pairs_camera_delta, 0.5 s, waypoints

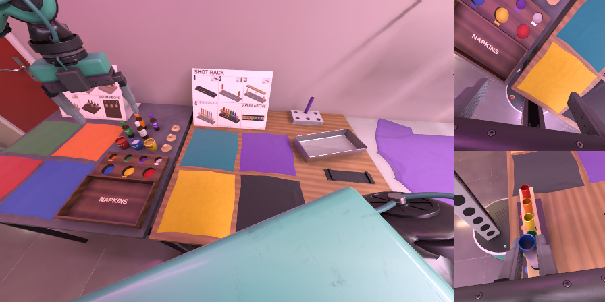R 557 190 378, -77 35 54, 10 -77 63, 19. L -291 -93 371, 0 64 77, 94 -27 22, 110. Base. Camera 1418, 0 -64 -77

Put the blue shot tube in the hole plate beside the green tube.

R: position x=+0 y=+16 z=+21 grip=-4 | L: position x=+0 y=+0 z=+0 rotation rx=+0.0 ry=+0.0 rz=+0.0 | base forward=+0 left=+0 turn_left=+0.0
